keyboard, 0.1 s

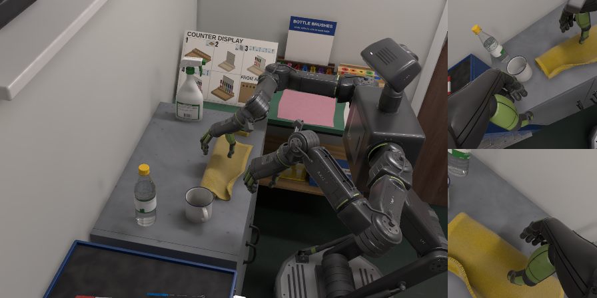R 47 1093 1356, -7 99 -8, -99 -6 11, 66, tips 15 6 124, 21 87 125, 4 87 126, -12 88 122, -28 90 109. L 177 1001 1111, 10 99 12, 98 -7 -17, 30, tips 15 -24 124, 21 -69 125, 4 -70 125, -13 -70 122, -27 -72 109. Camera 1171, 4 62 78, 100 -6 0

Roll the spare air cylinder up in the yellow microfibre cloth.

R> f3 x1 ring 0 -2 0 little 0 -2 0 L> x1
